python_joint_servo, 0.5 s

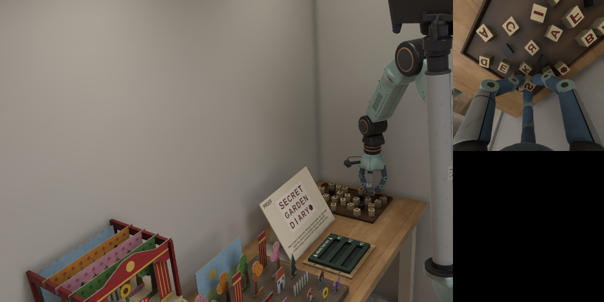R joints 3 35 106 1 32 45, 474 -29 60, 0 0 -100, 66 -75 0, 17, tips 0 -16 146, 15 8 146, -15 8 146. Torso joints 287. Base. Camera -821 1017 943, 86 -33 -39, -40 -91 -10
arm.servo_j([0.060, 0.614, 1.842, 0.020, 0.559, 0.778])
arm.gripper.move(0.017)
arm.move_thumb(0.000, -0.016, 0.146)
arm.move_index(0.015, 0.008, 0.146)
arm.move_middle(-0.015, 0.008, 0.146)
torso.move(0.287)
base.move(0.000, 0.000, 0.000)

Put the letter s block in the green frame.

arm.servo_j([-0.204, 0.505, 2.062, -0.064, 0.446, 0.506])
arm.gripper.move(0.003)
arm.move_thumb(0.000, -0.015, 0.144)
arm.move_index(0.010, 0.006, 0.144)
arm.move_middle(-0.010, 0.006, 0.144)
